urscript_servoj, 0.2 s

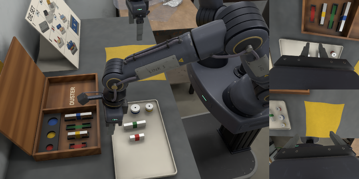R joints -21 15 0 94 -19 79 26, 421 -148 221, 0 0 -100, 0 -100 0, 110. L joints -11 43 -5 78 -20 55 13, 587 171 75, 14 -1 -99, -7 -100 0, 32. Torso joints 438. Base. Camera 628 639 725, -18 -67 -72, -97 25 1
servoj([-0.3610, 0.2688, 0.0071, 1.6407, -0.3338, 1.3743, 0.4575]) # right
rq_move(0) # right
servoj([-0.1844, 0.7430, -0.0912, 1.3612, -0.3571, 0.9610, 0.2206]) # left
rq_move(180) # left
set_torso([0.438])
set_base([0.000, 0.000, 0.0000])

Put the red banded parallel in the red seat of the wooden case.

servoj([-0.1950, 0.6187, -0.1210, 1.5862, -0.3786, 0.8689, 0.2690]) # left
set_base([0.000, 0.000, 0.0002])
